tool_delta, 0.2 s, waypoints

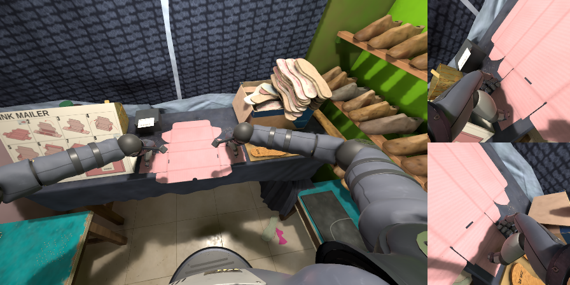R 90 606 465, 15 99 -6, -28 10 96, 61, tips 15 9 124, 21 85 125, 4 84 125, -12 85 122, -27 87 109. L -286 605 410, -14 99 -10, 1 -10 -100, 61, tips 15 -9 124, 21 -85 125, 4 -84 125, -12 -85 122, -27 -87 109. Base. Head -10 50. Camera 1376, 0 77 64, 100 0 0

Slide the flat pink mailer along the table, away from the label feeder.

R504478503501500500499t500500500i501498501m500501500r500500500l500500500 L502521503499500500499t500500500i501501500m500500500r500500500l500500500
